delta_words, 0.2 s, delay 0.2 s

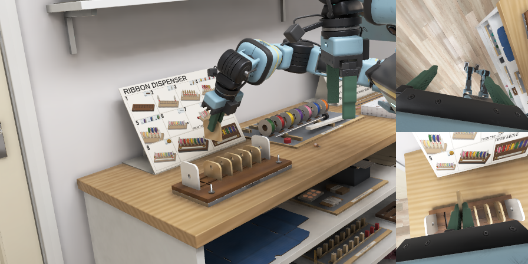R 15 362 1308, -32 87 37, 74 -1 67, 5. L 239 203 816, 0 100 0, 6 0 100, 110. Base. Camera 523, -2 28 96, 100 8 0

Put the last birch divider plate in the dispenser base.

R left 39 down 5 near 82 tipright 1 close 5 L right 0 tipaway 0 B500500500
